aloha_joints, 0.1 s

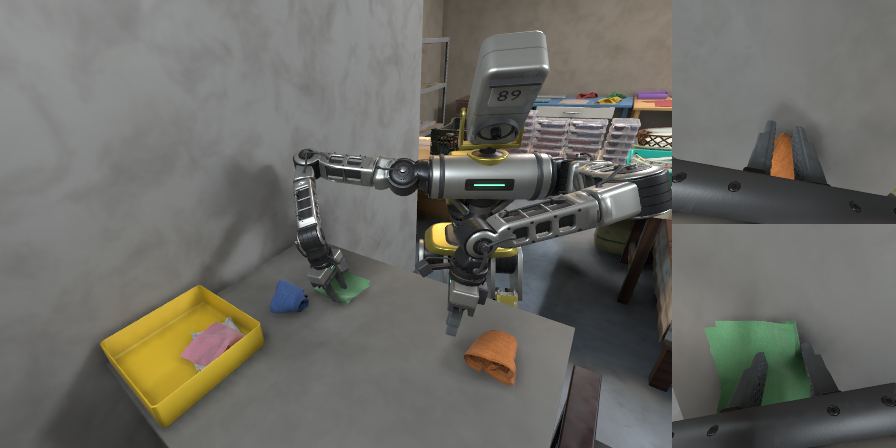R joints 42 101 -64 118 104 -72 -55, 248 -398 26, -17 23 -96, 91 -33 -25, 40. L joints 105 -1 -106 80 106 -68 -18, 432 -104 112, 7 -14 -99, -99 10 -8, 20. Torso joints 331. Base. Camera 982 -187 637, -86 -23 -45, -22 97 -8
[1.835, -0.024, -1.852, 1.403, 1.848, -1.191, -0.309, 0.18, 0.725, 1.769, -1.123, 2.068, 1.815, -1.260, -0.967, 0.36, 0.331, 0.000, 0.000, 0.000]

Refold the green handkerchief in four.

[1.835, -0.024, -1.852, 1.404, 1.848, -1.191, -0.309, 0.18, 0.720, 1.833, -1.152, 2.152, 1.751, -1.140, -0.940, 0.36, 0.331, 0.000, 0.000, 0.000]
